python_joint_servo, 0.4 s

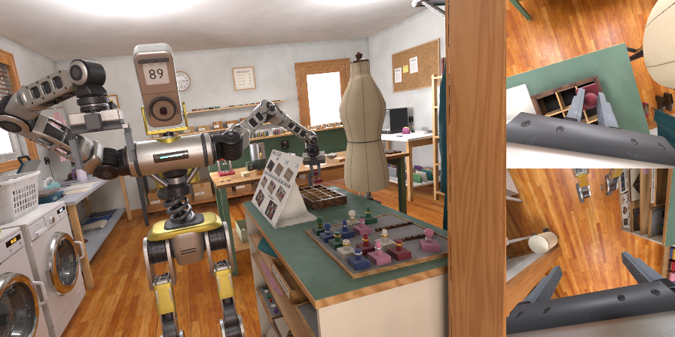R joints 138 35 -105 97 -50 100 -120, 377 -142 386, 0 0 -100, 0 100 0, 110. L joints 55 141 -127 70 -54 43 64, -253 695 110, -29 17 -94, 50 86 1, 23. Torso joints 475. Base. Camera 1170 57 447, -96 21 -17, 23 97 -12
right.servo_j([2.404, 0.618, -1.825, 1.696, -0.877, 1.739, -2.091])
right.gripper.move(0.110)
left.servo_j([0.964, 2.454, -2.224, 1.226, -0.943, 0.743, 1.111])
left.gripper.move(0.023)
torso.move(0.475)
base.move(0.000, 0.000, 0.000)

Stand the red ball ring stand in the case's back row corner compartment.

left.servo_j([1.000, 2.422, -2.271, 1.207, -0.953, 0.709, 1.125])
left.gripper.move(0.000)
